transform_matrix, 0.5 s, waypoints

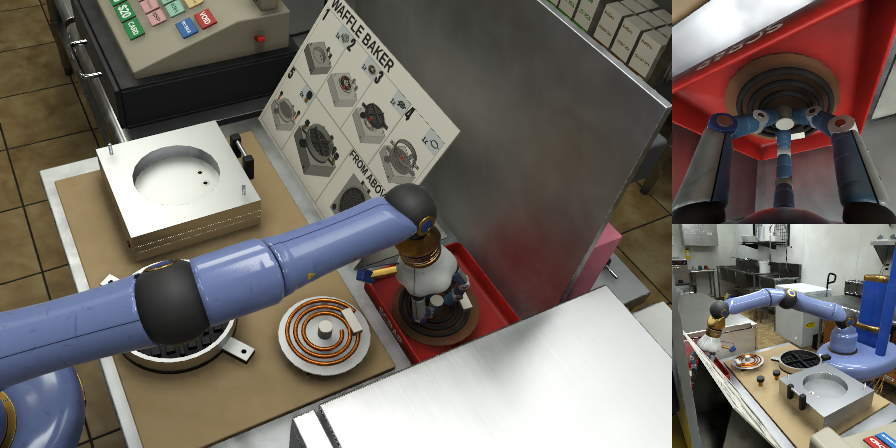R 769 -110 36, 35 -6 -94, 76 60 25, 20, tips 0 -16 143, 15 11 145, -17 10 147. Base. Camera 256 -578 938, 37 56 -74, 88 -46 8
matrix: -0.546 0.762 0.348 0.769 0.799 0.599 -0.057 -0.110 -0.252 0.247 -0.936 0.036; gripper: 0.020; thumb: 0.000 -0.016 0.143; index: 0.015 0.011 0.145; middle: -0.017 0.010 0.147
base: 0.000 0.000 0.000

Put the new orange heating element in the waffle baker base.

matrix: -0.156 0.933 0.325 0.738 0.982 0.183 -0.054 -0.105 -0.110 0.311 -0.944 0.085; gripper: 0.062; thumb: 0.000 -0.038 0.146; index: 0.034 0.020 0.147; middle: -0.034 0.020 0.146
base: 0.000 -0.001 0.000
